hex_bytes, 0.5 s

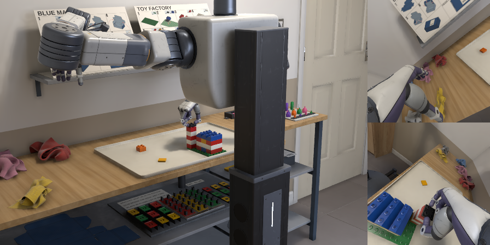R 19 550 1902, 5 100 -4, -79 2 -61, 18, tips 17 24 107, 17 69 108, 6 45 62, -10 43 56, -22 42 51. L -375 261 1497, 0 100 0, 59 0 -81, 96, tips 15 12 123, 21 -106 124, 4 -106 125, -13 -107 122, -28 -104 102. Base. Camera 658, -1 27 96, 100 3 0

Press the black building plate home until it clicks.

82491260B6C07767EE7CB7F971E8DB7E390C8E58007F38808037E08697FF7ED850800800800800800800000800800800800800800800800800800800800800800800800800800
